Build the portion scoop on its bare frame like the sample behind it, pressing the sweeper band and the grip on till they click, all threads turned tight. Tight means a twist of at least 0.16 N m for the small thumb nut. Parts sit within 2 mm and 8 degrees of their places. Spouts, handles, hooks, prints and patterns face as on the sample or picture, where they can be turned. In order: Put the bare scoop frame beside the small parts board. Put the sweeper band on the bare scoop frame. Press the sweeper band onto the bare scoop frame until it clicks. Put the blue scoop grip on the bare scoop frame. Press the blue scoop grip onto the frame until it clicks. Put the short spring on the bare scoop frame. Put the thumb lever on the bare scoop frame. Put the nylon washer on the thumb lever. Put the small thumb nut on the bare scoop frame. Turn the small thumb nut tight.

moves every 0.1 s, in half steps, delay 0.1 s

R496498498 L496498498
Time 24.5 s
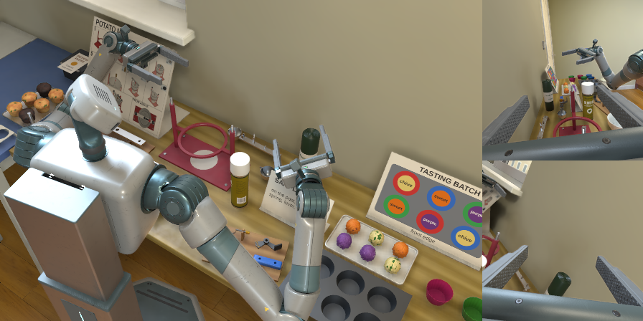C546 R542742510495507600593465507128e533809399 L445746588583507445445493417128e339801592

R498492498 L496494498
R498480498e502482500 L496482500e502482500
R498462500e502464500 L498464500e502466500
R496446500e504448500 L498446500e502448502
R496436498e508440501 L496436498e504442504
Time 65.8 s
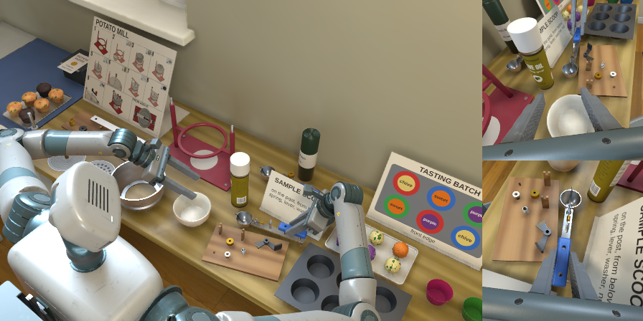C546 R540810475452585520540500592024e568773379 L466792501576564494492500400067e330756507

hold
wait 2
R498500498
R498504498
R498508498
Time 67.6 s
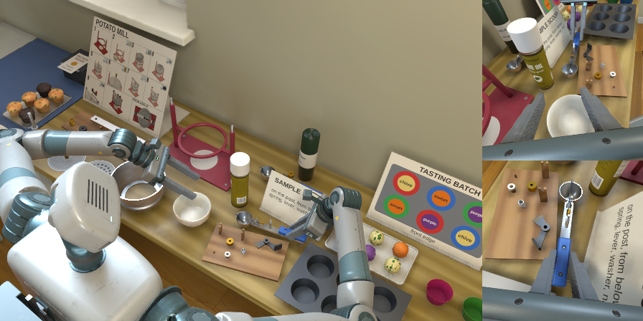C546 R540816476452586520539501592033e567775379 L466792501576564494492500400067e330756507

hold
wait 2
R498482498500502496500
R498470498499502494500e501492510
R496466500499500492500
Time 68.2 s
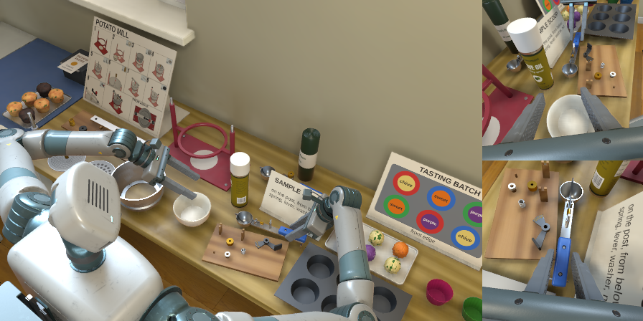C546 R540815476453586520540501592033e567775379 L466792501576564494492500400067e330756507

R496474500499500494500
R498484500498500496500
R498492498498500498467
R498498496
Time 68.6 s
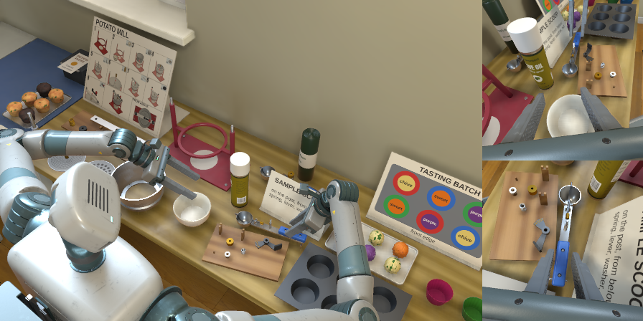C546 R539811476456588519540500592030e567773381 L466792501576564494492500400067e330756507

R498504496
R500510498
R500516498
R500520498
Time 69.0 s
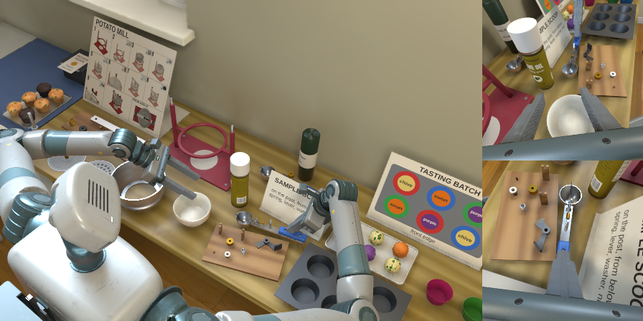C546 R539812476457588518540500592000e567774381 L466792501576564494492500400067e330756507

R500522498
R500528496
R500536496
R500544496
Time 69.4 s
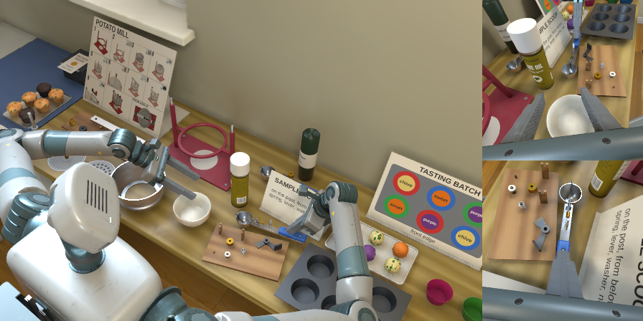C546 R539813476456588519539499592000e567774380 L466792501576564494492500400067e330756507

R500550496
R500552496
hold
hold
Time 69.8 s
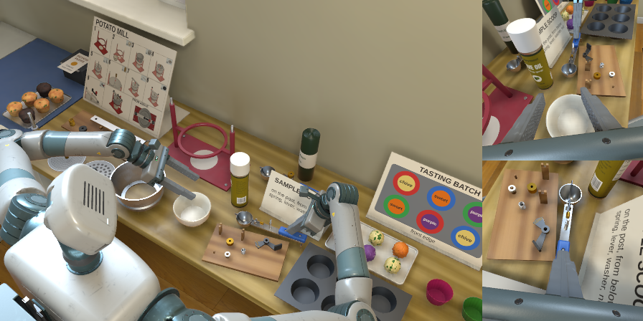C546 R539813476456587520539499592000e567774380 L465792501576564494492500400067e330756507

R500538496
R500522496
R498498496
R494476495498502498500
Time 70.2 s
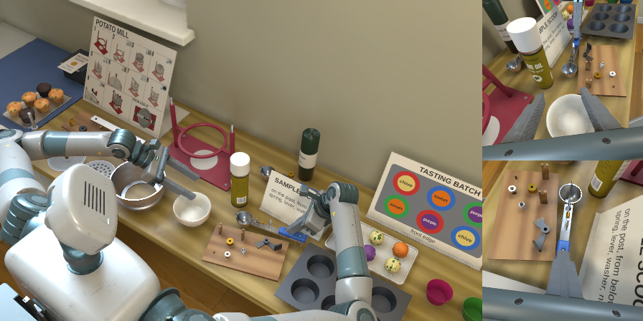C546 R539813476456588519539500592000e567774381 L466792501576564494492500400067e330757507

R473464488500512498500
R446458479502522500500
R415474466504532502500
R399494461504538502528
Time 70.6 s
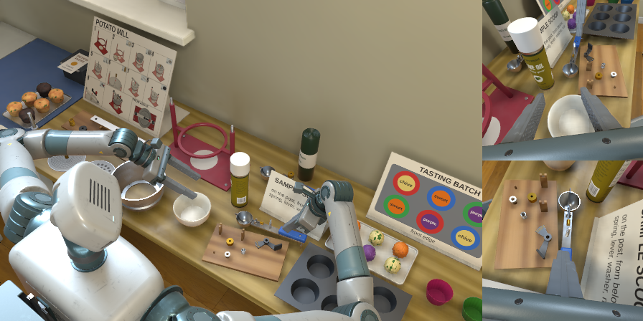C546 R532808474458588524549500587000e568775377 L466792501576564494492500400067e330756507

R391508460504542504500e480556454
R389516462503544506500
R393520462503542506500
R403522465504538504500
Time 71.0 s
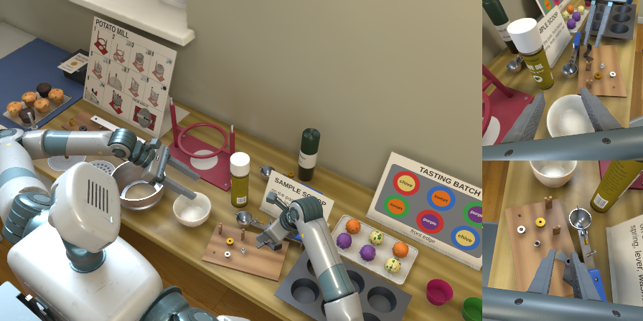C546 R513810467464586535570499572028e564784369 L466792501576564494492500400067e330756507

R424524471504530504500
R448524479502520504500
R473518488
R488510495500504502500
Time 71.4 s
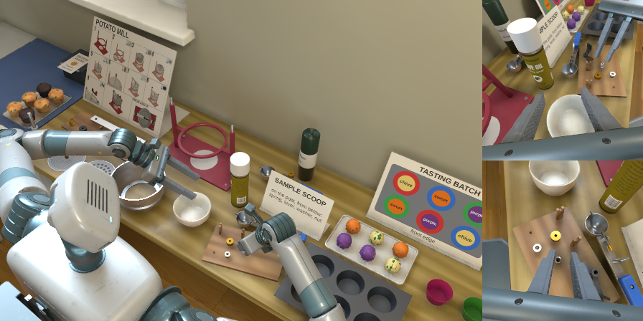C546 R503814463468585542579500561028e560791366 L466792501576564494492500400067e330756507

hold
hold
hold
R498504498
R498510498500500498500
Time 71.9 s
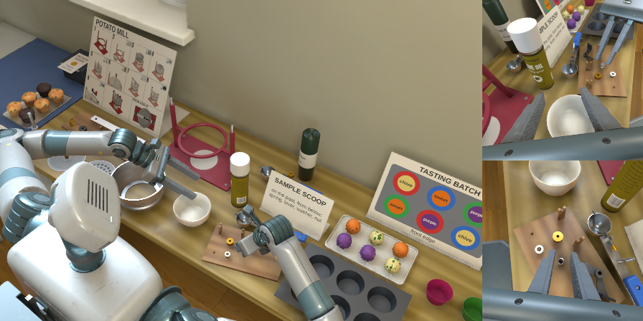C546 R502815463468585542580500561028e560792366 L466792501576564494492500400067e330756507

R498520498
R498524498
R498522498
R500516498
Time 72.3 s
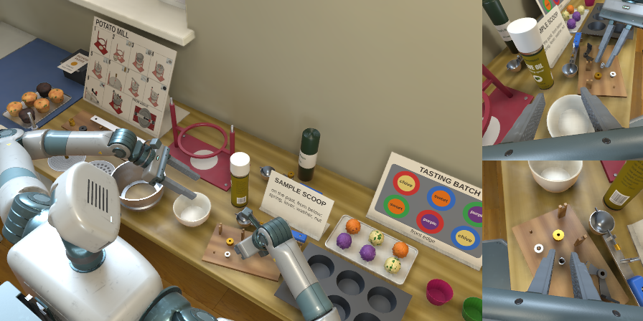C546 R502819463469585542580500561028e559793365 L466792501576564494492500400067e330756507

hold
hold
hold
hold
R500498496500500500482
